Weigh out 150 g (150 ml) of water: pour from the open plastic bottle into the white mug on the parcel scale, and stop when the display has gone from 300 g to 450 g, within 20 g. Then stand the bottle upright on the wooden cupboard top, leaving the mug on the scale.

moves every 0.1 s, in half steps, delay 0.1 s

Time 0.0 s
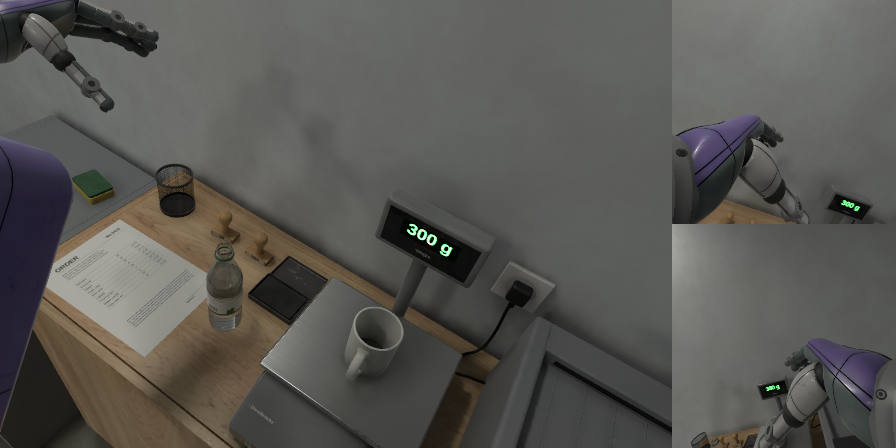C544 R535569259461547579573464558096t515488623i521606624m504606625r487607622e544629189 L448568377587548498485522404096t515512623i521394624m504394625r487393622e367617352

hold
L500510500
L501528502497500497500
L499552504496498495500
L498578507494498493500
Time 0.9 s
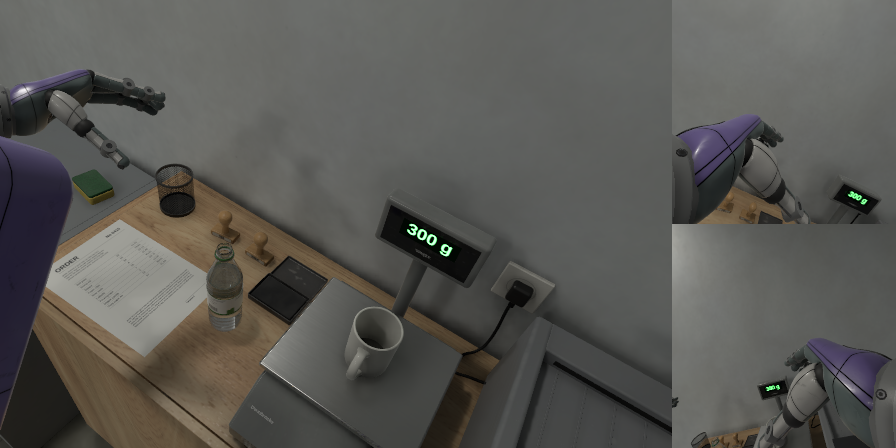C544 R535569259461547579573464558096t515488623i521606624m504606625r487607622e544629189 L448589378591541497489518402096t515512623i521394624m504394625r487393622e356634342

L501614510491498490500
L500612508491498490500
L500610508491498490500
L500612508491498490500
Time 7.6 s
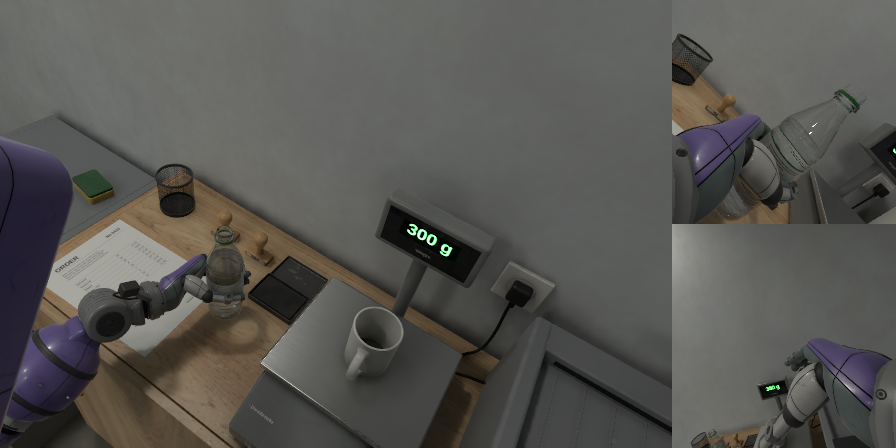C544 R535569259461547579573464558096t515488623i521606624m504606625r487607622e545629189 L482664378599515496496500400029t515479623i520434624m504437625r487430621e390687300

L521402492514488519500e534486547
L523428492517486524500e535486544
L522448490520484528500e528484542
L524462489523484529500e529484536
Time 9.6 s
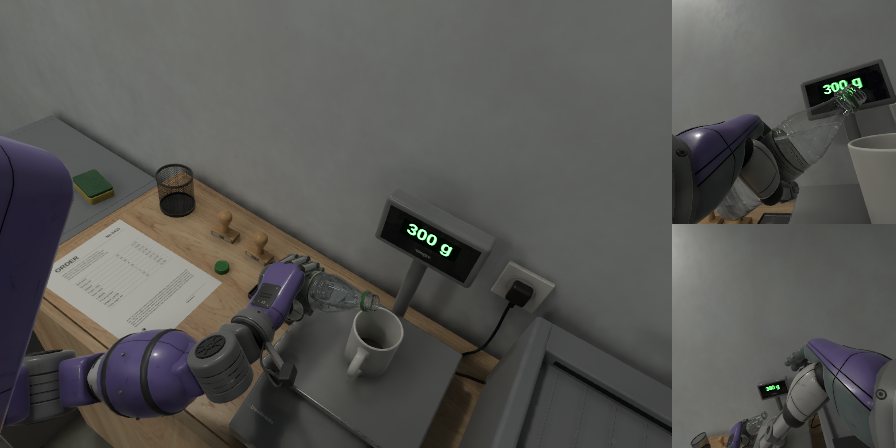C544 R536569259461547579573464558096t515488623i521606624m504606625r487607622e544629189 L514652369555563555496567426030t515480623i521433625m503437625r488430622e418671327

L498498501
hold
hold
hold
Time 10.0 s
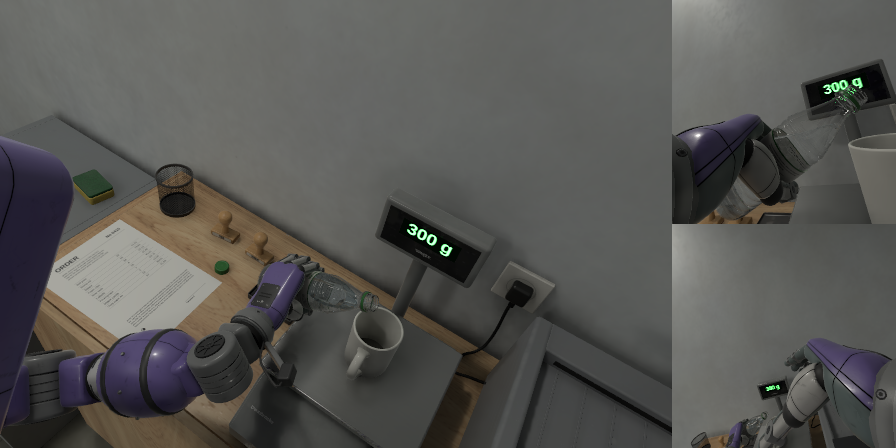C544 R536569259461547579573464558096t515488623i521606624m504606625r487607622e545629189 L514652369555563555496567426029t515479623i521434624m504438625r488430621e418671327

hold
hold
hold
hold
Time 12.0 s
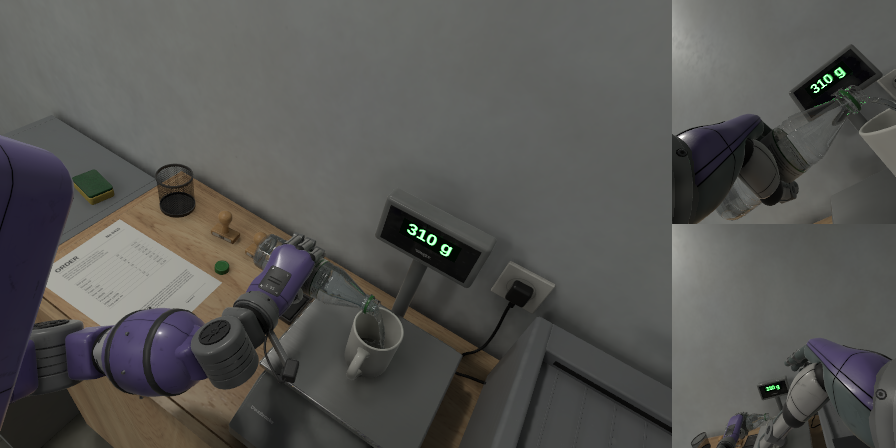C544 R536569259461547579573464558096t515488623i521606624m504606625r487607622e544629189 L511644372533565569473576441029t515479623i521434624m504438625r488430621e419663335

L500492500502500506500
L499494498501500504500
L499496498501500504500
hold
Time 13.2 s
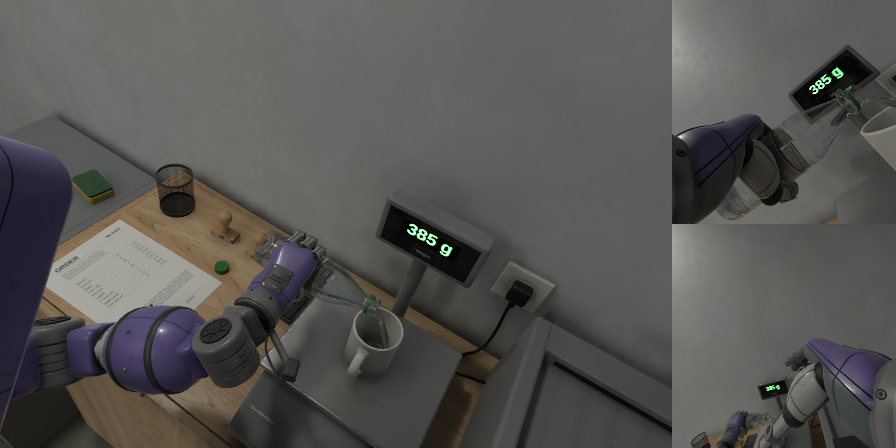C544 R535569259461547579573464558096t515488623i521606624m504606625r487607622e544629189 L511643373531564570470576443029t515479623i521434624m504438625r488430621e420662336

hold
hold
hold
hold
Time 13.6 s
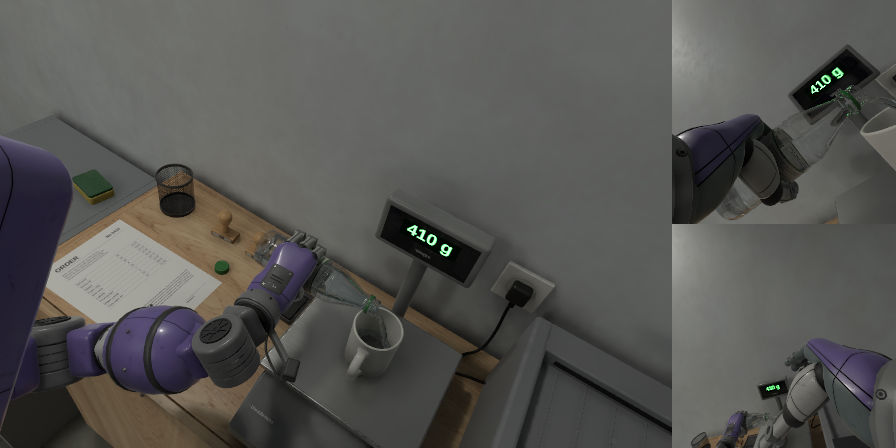C544 R535569259461547579573464558096t515488623i521606624m504606625r487607622e544629189 L511643373531564570470576443029t515479623i521434624m504438625r488430621e420662336

hold
hold
hold
hold
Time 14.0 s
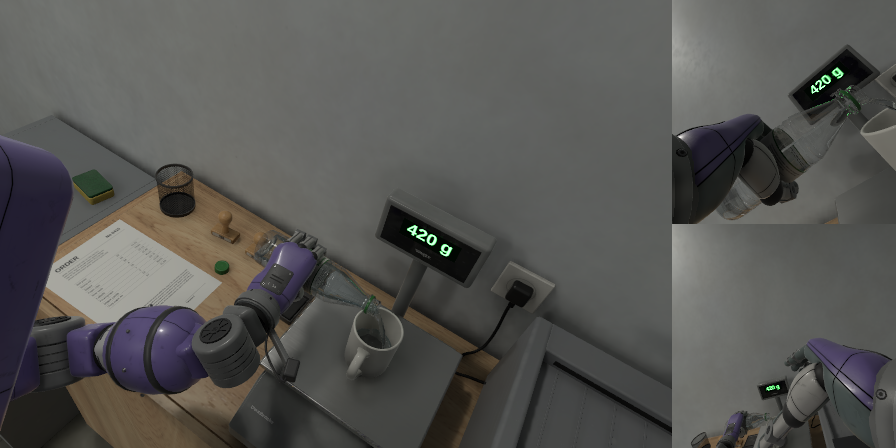C544 R535569259461547579573464558096t515488623i521606624m504606625r487607622e544629189 L511643373531564570470576443029t515479623i521434624m504438625r488430621e420662336

hold
hold
hold
L499506498496500493500
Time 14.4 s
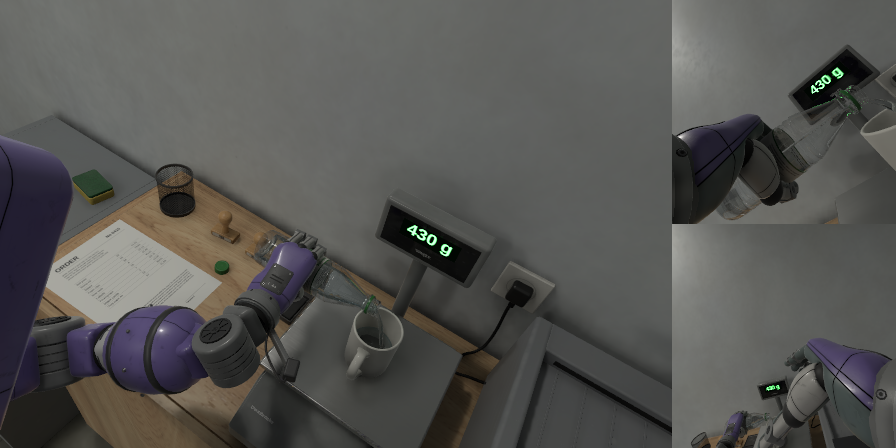C544 R535569259461547579573464558096t515488623i521606624m504606625r487607622e544629189 L511643373531564570470576443029t515479623i521434624m504438625r488430621e420662336

L499514498490500486500
L501522498486500479500
L503526497484500473500
L505528496482500474500e491520484
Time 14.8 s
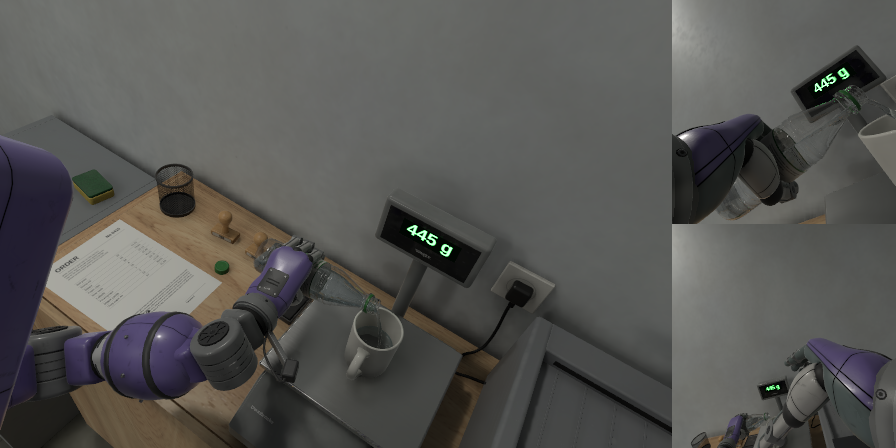C544 R535569259461547579573464558096t515488623i521606624m504606625r487607622e544629189 L512647372539565565479575437029t515479623i521434624m504438625r488430621e419665333

L505522496482500474500
L501510496482500474500
L491496496482500472500
L470478504482500472500
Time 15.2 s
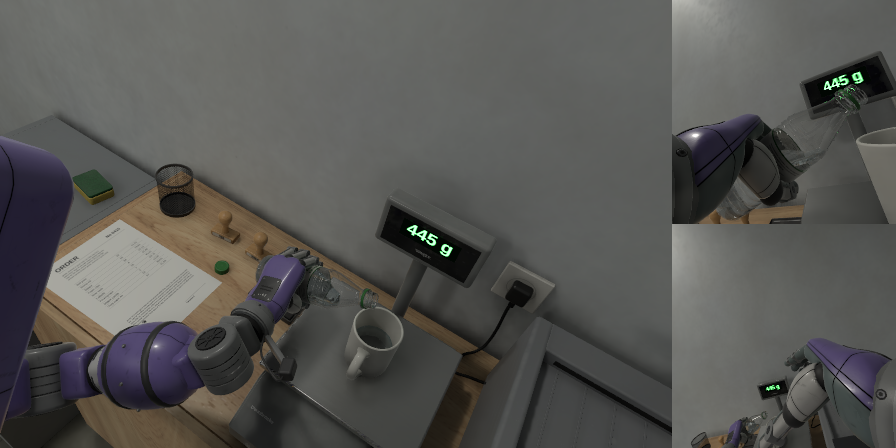C544 R536569259461547579573464558096t515488623i521606624m504606625r487607622e544629189 L513650371552564556494568427029t515479623i521434624m504438625r488430621e418669329

L453470511482500472500e463510502
L447470513479502470500e457508504
L447474513477502471500e457508502
L453480511476504473500
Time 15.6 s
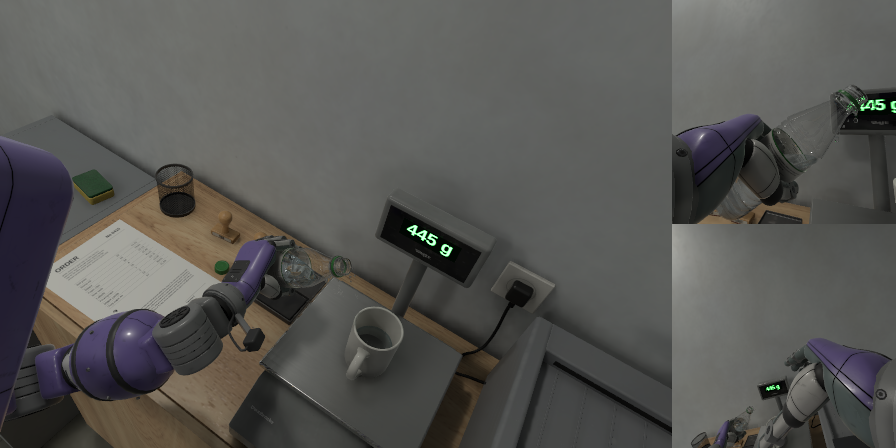C544 R535569259461547579573464558096t515488623i521606624m504606625r487607622e545629189 L503645373567558546508556418029t515479623i521434624m504438625r488430621e411672328

L458486512474508474500
L462492513474508474500
L466496512476508473500
L467502509476510473500e452506493
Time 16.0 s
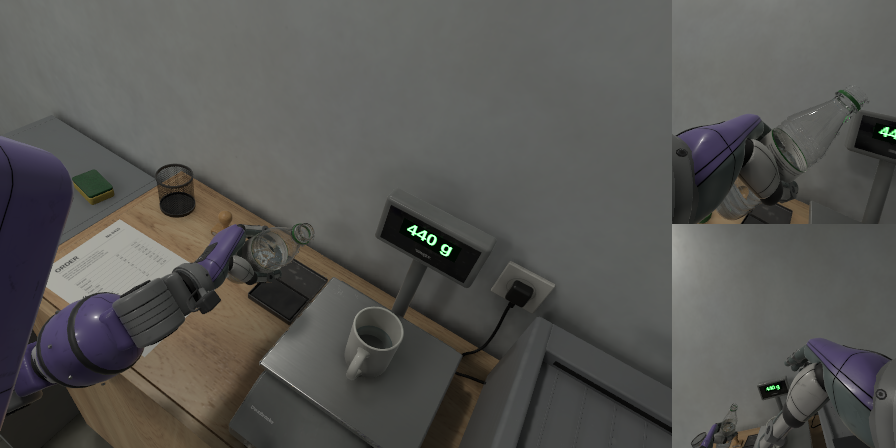C544 R535569259461547579573464558096t515488623i521606624m504606625r487607622e544629189 L495642375580551531513537408029t515479623i521434624m504438625r488430621e402674327

L469506509477512475500
L470512511478514475500
L472520510478514473500
L474530509478514473500
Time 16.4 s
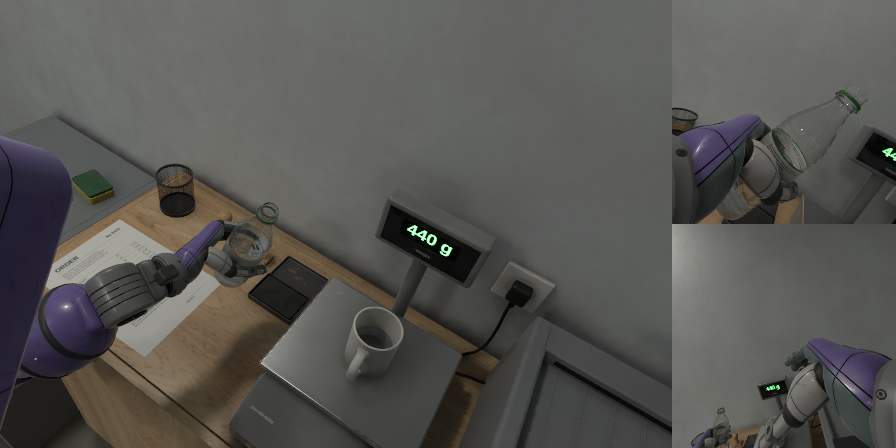C544 R535569259461547579573464558096t515488623i521606624m504606625r487607622e544629189 L489643376592537515509518402029t515479623i521434624m504438625r488430621e391675325

L475542507478516475500
L474566509480516474500
L475584509485514477500
L483590505490508486500
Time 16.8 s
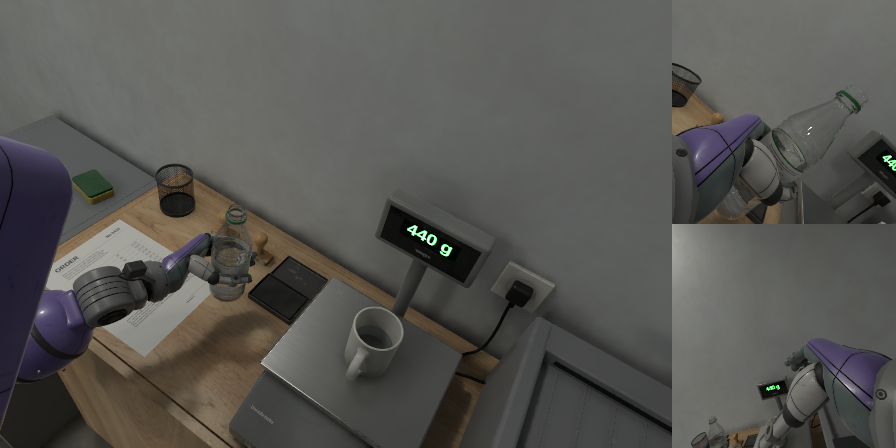C544 R535569259461547579573464558096t515488623i521606624m504606625r487607622e544629189 L484655378598519500499502400028t514479623i521434624m504438625r488430621e379677319

L488592501496504495500
L494574500
L498554501
L500536500
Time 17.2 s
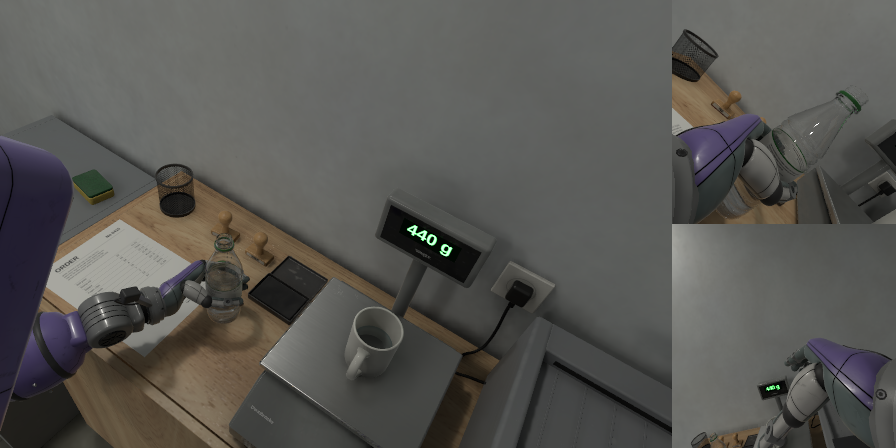C544 R535569259461547579573464558096t515488623i521606624m504606625r487607622e544629189 L481672378599515496496499400028t514479623i521433624m504438625r488430621e373678313

L500524500
L500512500498500501500
hold
hold
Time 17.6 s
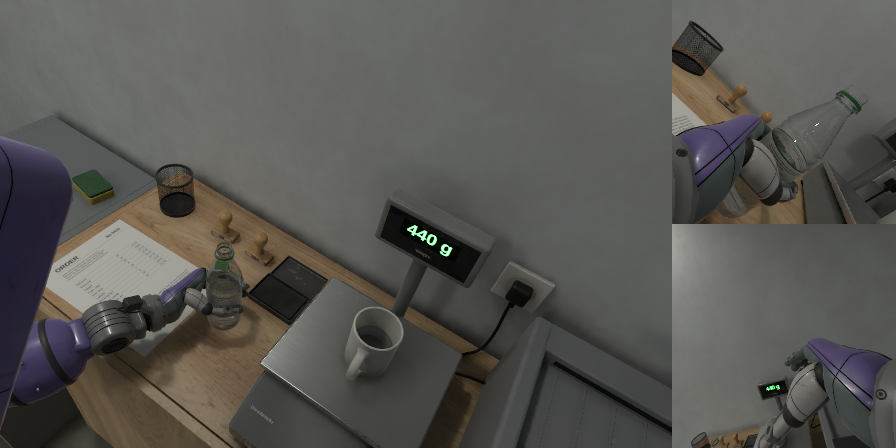C544 R535569259461547579573464558096t515488623i521606624m504606625r487607622e544629189 L481677378599515496496499400028t514479623i521433624m504438625r488430621e373679312

hold
hold
L499500498t502482497i499511498m500506498r500501500
Lt501496502i500497502m500491502r500492501
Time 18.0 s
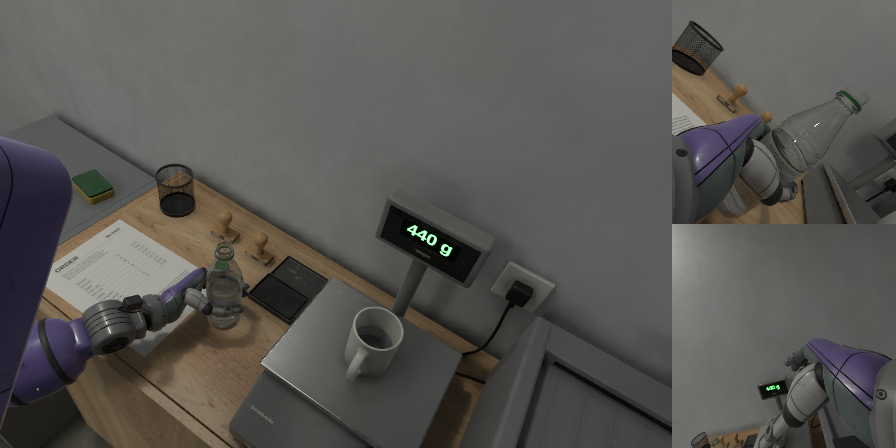C544 R535569259461547579573464558096t515488623i521606624m504606625r487607622e544629189 L481677378599515496496499400028t514479623i521433625m504438625r488430621e373679312

Lt501516503i500477503m500472502r500473502
Lt501530500i500465499m500465501r500469501
Lt501529497i500469496m500467498r500479499
Lt500520496i500483496r500488498
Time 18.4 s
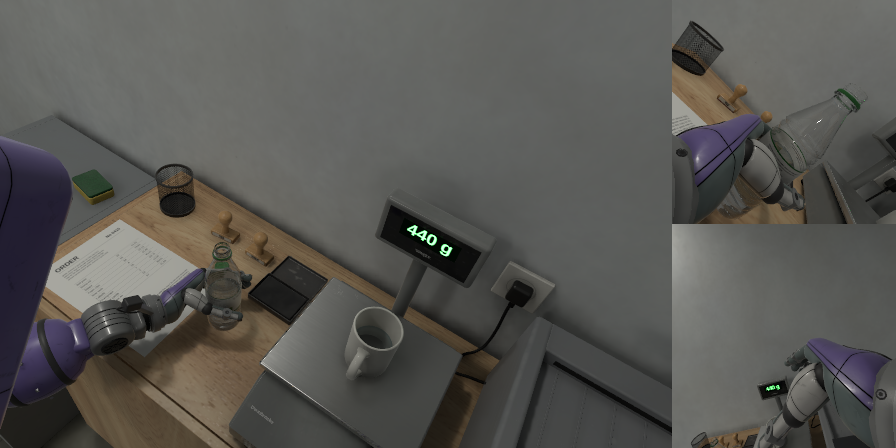C544 R535569259461547579573464558096t515488623i521606624m504606625r487607622e544629189 L481677378599515496496499400081t515501625i521404627m504407628r488401623e373679312

Lt500507498
Lt500501500i499500500
Li500501501
hold
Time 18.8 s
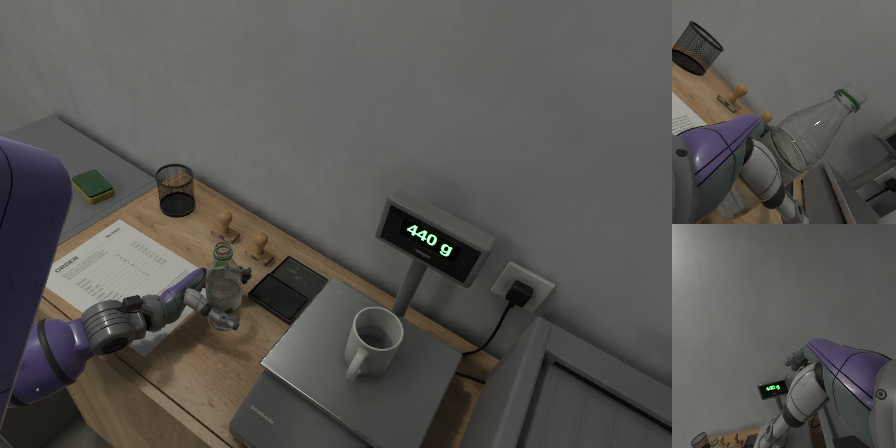C544 R535569259461547579573464558096t515488623i521606624m504606625r487607622e544629189 L481677378599515496496499400096t515513623i521393624m504394625r487394622e373679312

hold
hold
hold
hold
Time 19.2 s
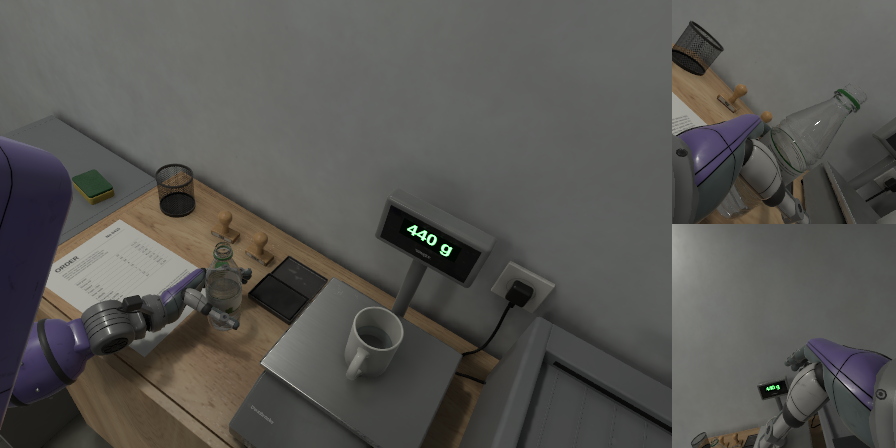C544 R535569259461547579573464558096t515488623i521606624m504606625r487607622e544629189 L481677378599515496496499400096t515512623i521396625m504394625r487394622e373679312

L498500501
L488500501
L475500501
L461500502
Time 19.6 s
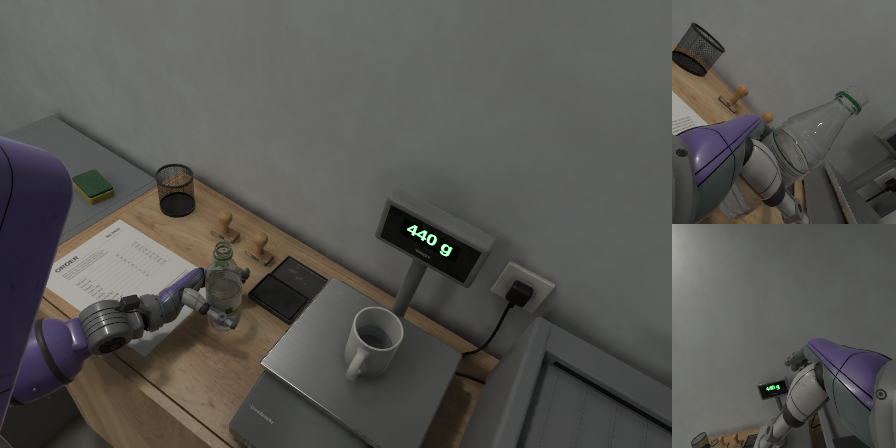C544 R536569259461547579573464558096t515488623i521606624m504606625r487607622e544629189 L480677378599515496496499400096t515512623i521396625m504394625r487394622e372679312

L451500503
L435498504
L420494504
L412486504
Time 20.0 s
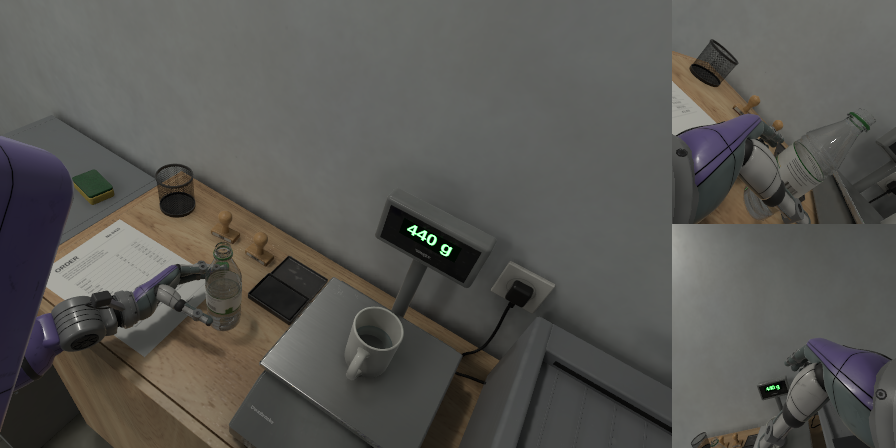C544 R536569259461547579573464558096t515488623i521606624m504606625r487607622e544629189 L470677379599515496496499400096t515512623i521396625m504394625r487394622e362674311

L418480504
L438480503
L463482500
L484492500
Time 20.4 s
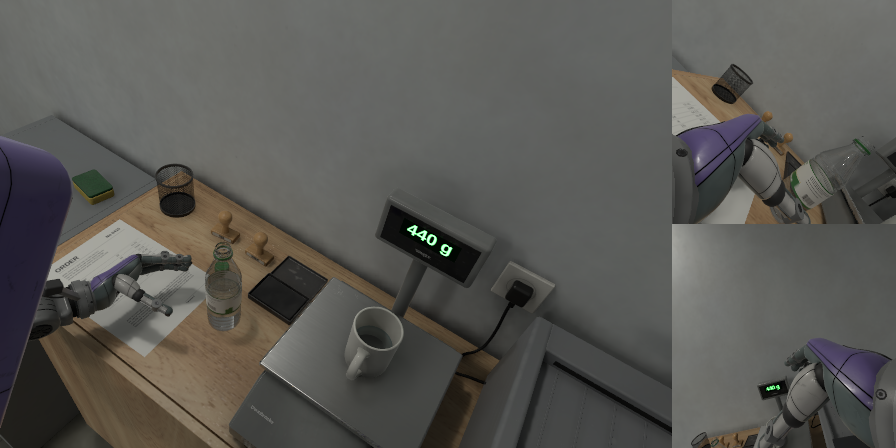C544 R535569259461547579573464558096t515488623i521606624m504606625r487607622e544629189 L452672379599515496496499400096t515512623i521396625m504394625r487394622e346662311

L496498501
hold
hold
L500500500
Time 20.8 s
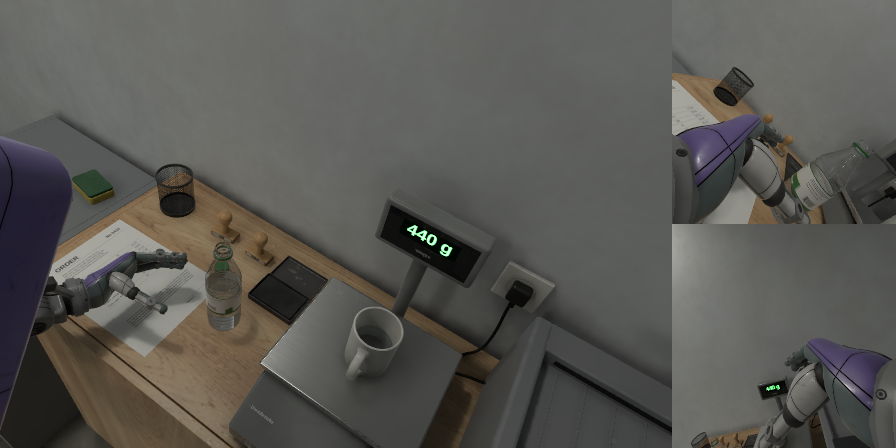C544 R535569259461547579573464558096t515488623i521606624m504606625r487607622e544629189 L450672379599515496496499400096t515512623i521396625m504394625r487394622e344660311

hold
hold
hold
hold
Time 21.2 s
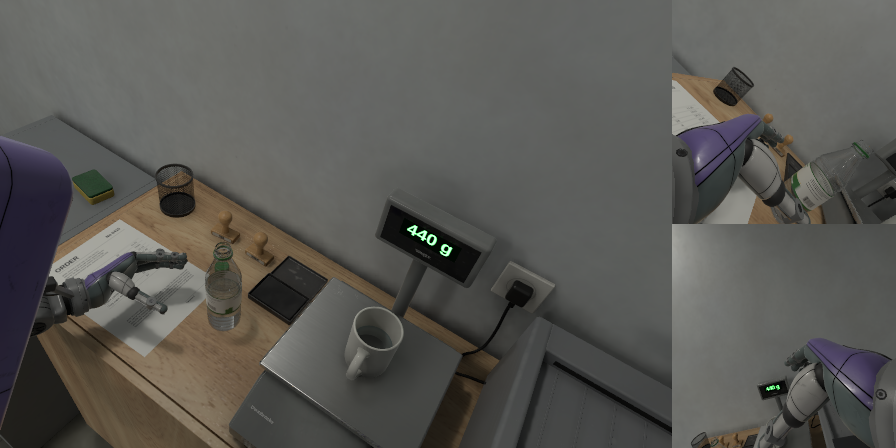C544 R535569259461547579573464558096t515488623i521606624m504606625r487607622e544629189 L450672379599515496496499400096t515512623i521396625m504394625r487394622e344660311

hold
hold
hold
hold
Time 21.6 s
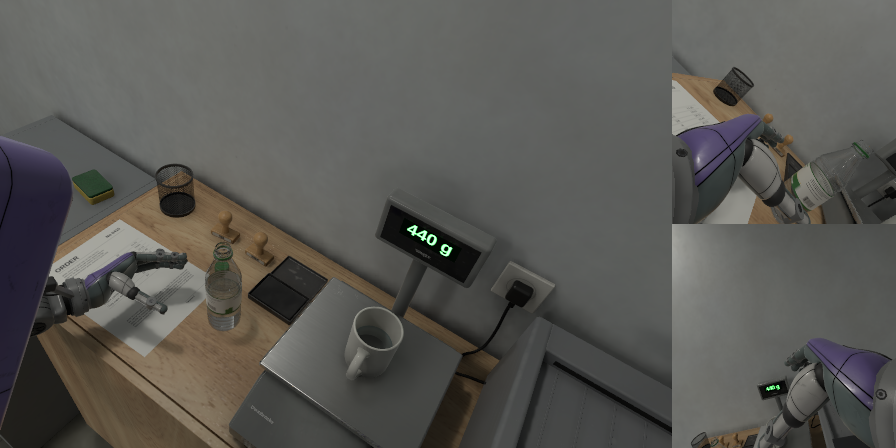C544 R535569259461547579573464558096t515488623i521606624m504606625r487607622e544629189 L450672379599515496496499400096t515512623i521396625m504394625r487394622e344660311

hold
hold
hold
hold
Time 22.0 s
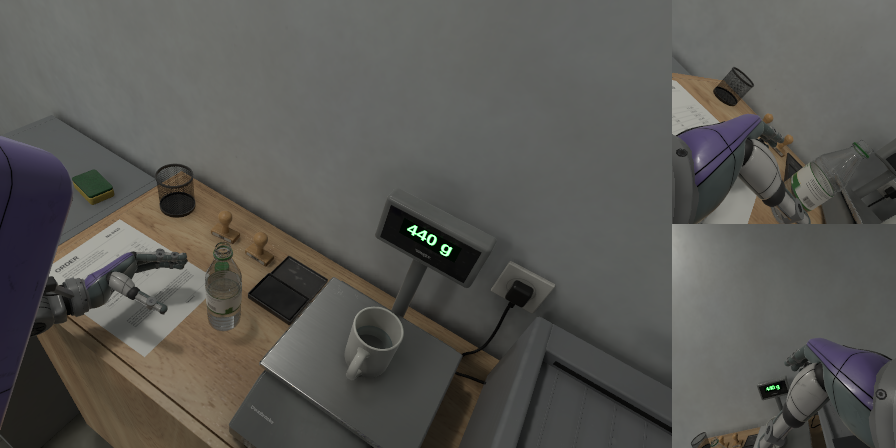C544 R535569259461547579573464558096t515488623i521606624m504606625r487607622e544629189 L450672379599515496496499400096t515512623i521396625m504394625r487394622e344660311

hold
hold
hold
hold
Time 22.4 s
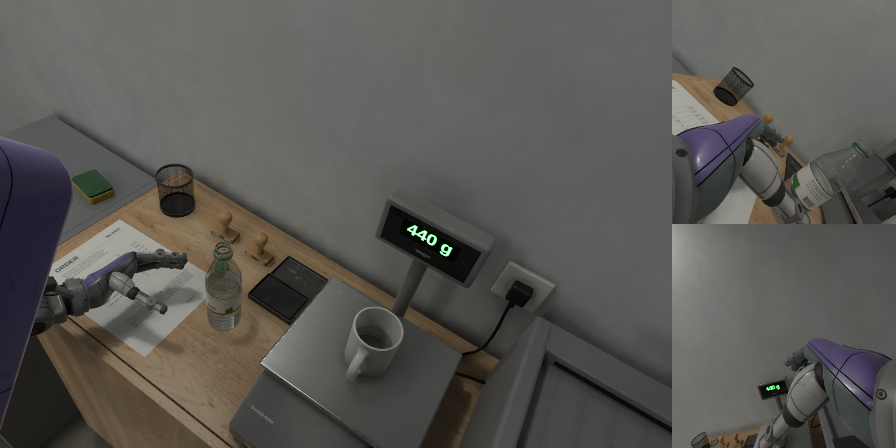C544 R535569259461547579573464558096t515488623i521606624m504606625r487607622e544629189 L450672379599515496496499400096t515512623i521396625m504394625r487394622e344660311

hold
hold
hold
hold
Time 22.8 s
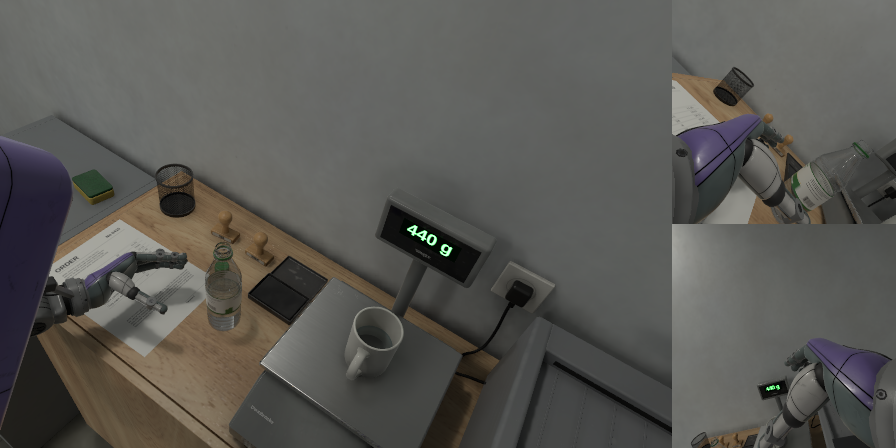C544 R535569259461547579573464558096t515488623i521606624m504606625r487607622e544629189 L450672379599515496496499400096t515512623i521396625m504394625r487394622e344660311

hold
hold
hold
hold
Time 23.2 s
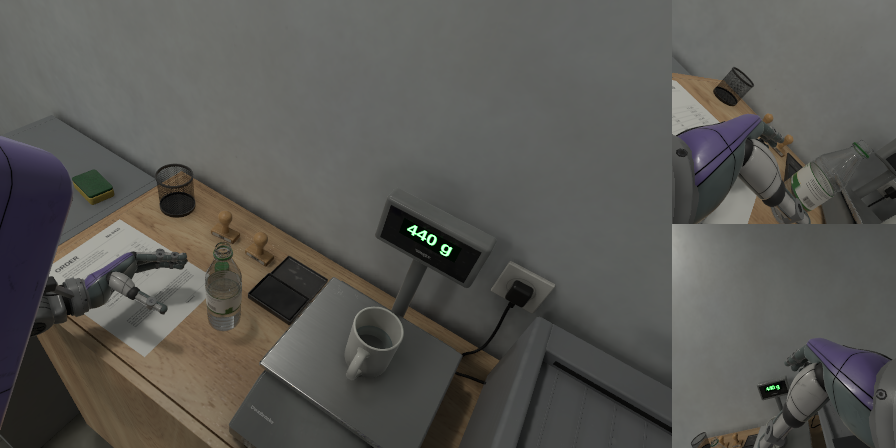C544 R535569259461547579573464558096t515488623i521606624m504606625r487607622e544629189 L450672379599515496496499400096t515512623i521396625m504394625r487394622e344660311

hold
hold
hold
hold
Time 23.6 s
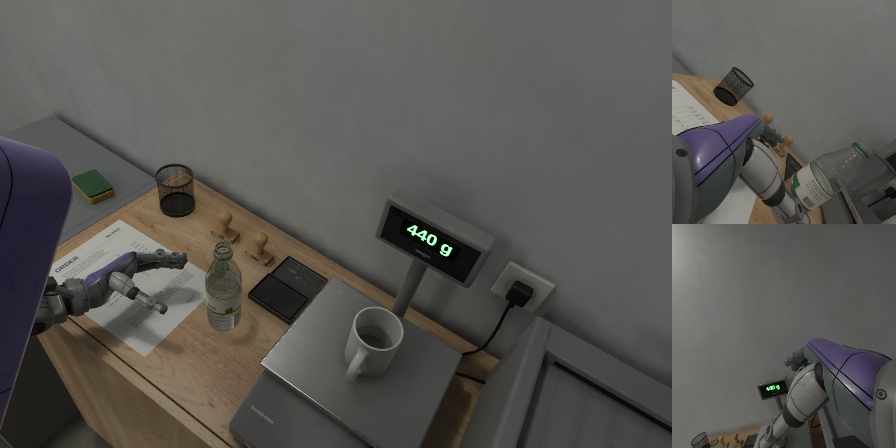C544 R535569259461547579573464558096t515488623i521606624m504606625r487607622e544629189 L450672379599515496496499400096t515512623i521396625m504394625r487394622e344660311

hold
hold
hold
hold
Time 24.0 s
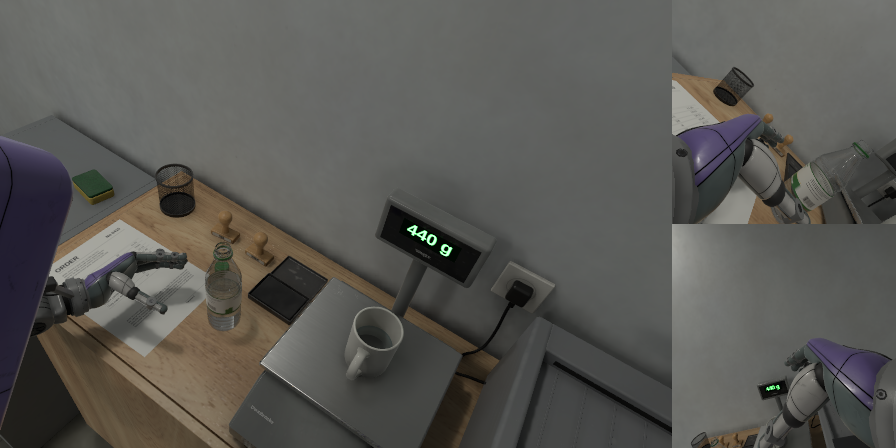C544 R535569259461547579573464558096t515488623i521606624m504606625r487607622e544629189 L450672379599515496496499400096t515512623i521396625m504394625r487394622e344660311

hold
hold
hold
hold
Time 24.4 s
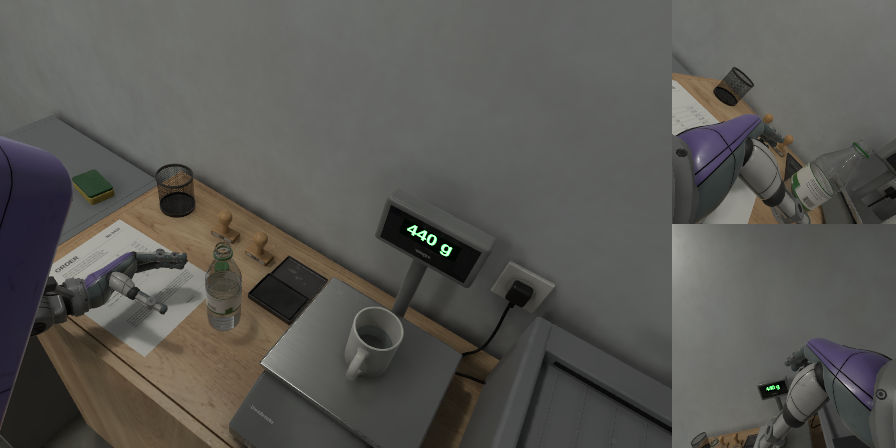C544 R535569259461547579573464558096t515488623i521606624m504606625r487607622e544629189 L450672379599515496496499400096t515512623i521396625m504394625r487394622e344660311

done
